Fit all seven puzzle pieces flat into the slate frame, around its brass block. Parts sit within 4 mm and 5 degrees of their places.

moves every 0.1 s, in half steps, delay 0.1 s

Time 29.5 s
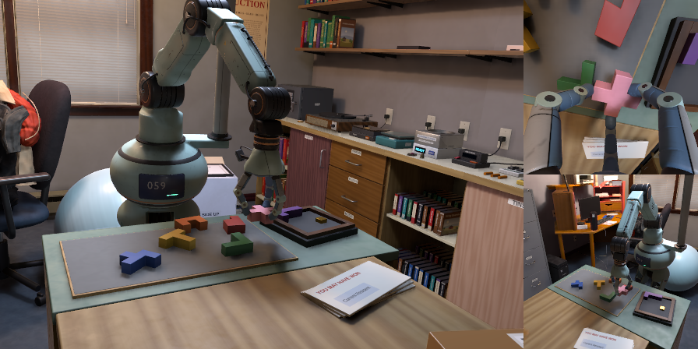C514 R507587509498600501597501525055t500465646i530518646m469518646e463475565

R565500580502486499500
R565500580502486499500
R559504574502488499500
R549508560502492499500
R532516539
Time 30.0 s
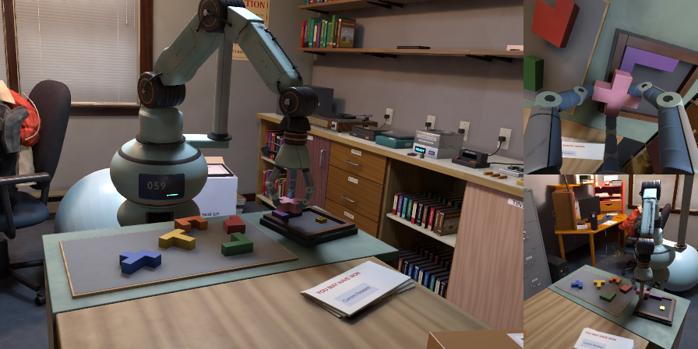C514 R524588531498600501593502538055t500465646i531517647m470518646e472472575

R517520521
R505514509
hold
hold
hold
R501504497
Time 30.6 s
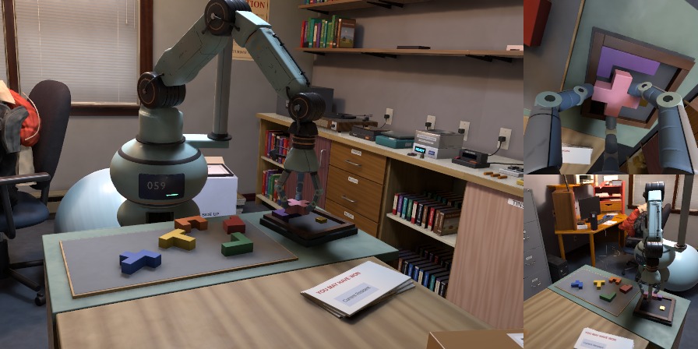C514 R529591537498600501592501539055t500465646i531517647m470518646e475473577

R501508497501500497500
R500510500
R500510500
R500510500500502500500
R499510498
